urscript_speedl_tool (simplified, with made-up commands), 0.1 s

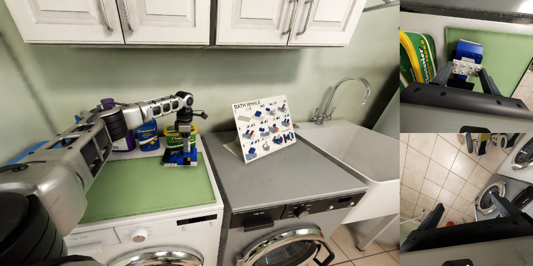R 376 245 -70, 0 100 0, -81 0 59, 110. L -63 368 570, 0 100 1, 3 1 -100, 63. Base. Head 36 29. Camera 1333, 0 48 88, 100 0 0

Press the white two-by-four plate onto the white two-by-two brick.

right: speedl(in_tool([0.000, 0.000, 0.000, 0.00, 0.00, 0.00]), a=5)
right: rq_move(0)
left: speedl(in_tool([0.000, 0.000, 0.000, 0.00, 0.00, 0.00]), a=5)
left: rq_move(84)
set_base([0.000, 0.000, 0.00])
set_head([0.00, 0.00])
